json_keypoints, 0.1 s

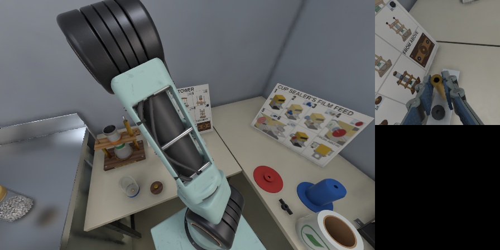R 398 -164 102, 22 -71 -67, -95 -30 1, 20. Base. Camera -9 96 669, 61 -34 -71, -48 -88 0
{"arm": {"points": [371.1, -79.2, 182.5, 416.7, -158.1, 102.0, 378.9, -170.3, 102.2]}, "base": [0.0, 0.0, 0.000]}

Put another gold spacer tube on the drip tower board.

{"arm": {"points": [371.3, -79.3, 182.5, 410.3, -160.3, 102.0, 385.5, -168.2, 102.1]}, "base": [0.0, 0.1, 0.000]}
